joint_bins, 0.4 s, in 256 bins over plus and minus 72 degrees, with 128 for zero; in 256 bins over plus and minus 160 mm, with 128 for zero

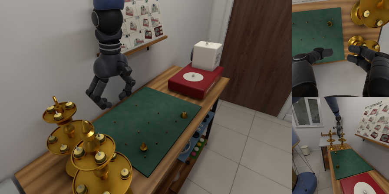R joints 118 31 -116 106 -68 17 89, 769 -118 1051, 7 6 -100, 25 97 8, 39, tips 0 -31 159, 15 30 160, -15 30 160. Torso joints 684. Base. Camera 421 186 1373, 47 -67 -57, -84 -55 -5

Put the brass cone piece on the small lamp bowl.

127 142 123 139 128 120 123 64 128 128 128 128 128 128 128 128 128 130 128 128 128
